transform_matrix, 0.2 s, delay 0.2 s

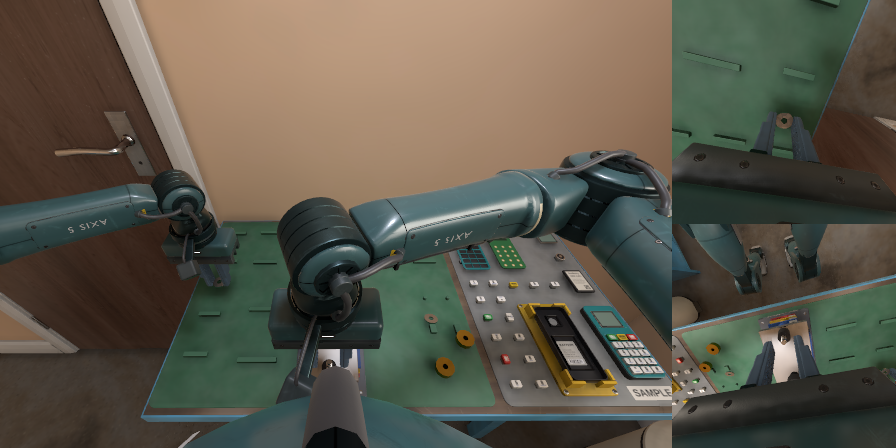R 268 9 126, 0 -1 -100, 0 100 -1, 28. L 458 234 32, 0 0 -100, 0 100 0, 22. Base. Head 0 43. Camera 112 0 503, 73 0 -68, 0 -100 0
right matrix: -1.000 0.000 0.004 0.268 0.000 1.000 -0.007 0.009 -0.004 -0.007 -1.000 0.126; gripper: 0.028
left matrix: -1.000 0.001 0.004 0.458 0.001 1.000 -0.005 0.234 -0.004 -0.005 -1.000 0.032; gripper: 0.022
base: 0.000 0.000 0.000
head: -0.001 0.751

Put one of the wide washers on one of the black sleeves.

right matrix: -0.999 -0.041 -0.035 0.291 -0.041 0.999 -0.015 -0.028 0.036 -0.014 -0.999 0.163; gripper: 0.032
left matrix: -1.000 0.001 0.002 0.456 0.001 1.000 -0.003 0.150 -0.002 -0.003 -1.000 0.074; gripper: 0.019
